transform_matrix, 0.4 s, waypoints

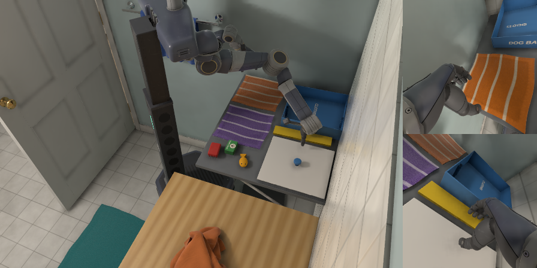R 465 -427 48, 0 0 -100, 66 75 0, 64, tips 15 7 124, 21 86 126, 4 86 125, -12 87 122, -28 89 109. L 416 66 139, -10 -14 -98, -99 0 10, 66, tips 15 -6 125, 21 -87 126, 4 -88 125, -12 -88 122, -27 -90 109. Base. Camera -291 -1295 1275, 19 65 -73, 93 -35 -7
right matrix: -0.751 0.660 -0.001 0.465 0.660 0.751 0.005 -0.427 0.004 0.003 -1.000 0.048; gripper: 0.064; thumb: 0.015 0.007 0.124; index: 0.021 0.086 0.126; middle: 0.004 0.086 0.125; ring: -0.012 0.087 0.122; little: -0.028 0.089 0.109
left matrix: 0.014 -0.995 -0.103 0.416 -0.990 0.001 -0.142 0.066 0.142 0.104 -0.984 0.139; gripper: 0.066; thumb: 0.015 -0.006 0.125; index: 0.021 -0.087 0.126; middle: 0.004 -0.088 0.125; ring: -0.012 -0.088 0.122; little: -0.027 -0.090 0.109
base: 0.000 0.000 0.000

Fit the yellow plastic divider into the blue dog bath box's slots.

right matrix: -0.751 0.660 0.001 0.482 0.660 0.751 0.001 -0.410 0.000 0.002 -1.000 0.032; middle: 0.004 0.085 0.125; little: -0.027 0.088 0.109
left matrix: 0.014 -0.994 -0.104 0.416 -0.990 0.001 -0.143 0.066 0.142 0.105 -0.984 0.139; index: 0.021 -0.088 0.126; middle: 0.004 -0.087 0.125; ring: -0.012 -0.089 0.122; little: -0.028 -0.090 0.109
